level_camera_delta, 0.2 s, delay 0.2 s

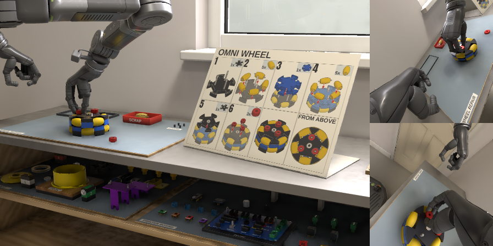R -320 280 1435, 0 100 0, -84 0 54, 14, tips 16 31 124, 24 60 125, 6 60 125, -10 42 56, -22 41 51. L -514 226 1517, 0 100 -1, -85 -1 -53, 14, tips 17 -27 106, 17 -67 108, 6 -44 74, -10 -40 66, -21 -39 60. Base. Camera 361, 0 22 98, 100 1 0

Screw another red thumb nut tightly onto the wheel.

R499497500500497500504t500497500i500502500m500502500r500500500l500500500 L500500500500500500499t500500500i500500500m500500500r500500500l500500500 B500500500
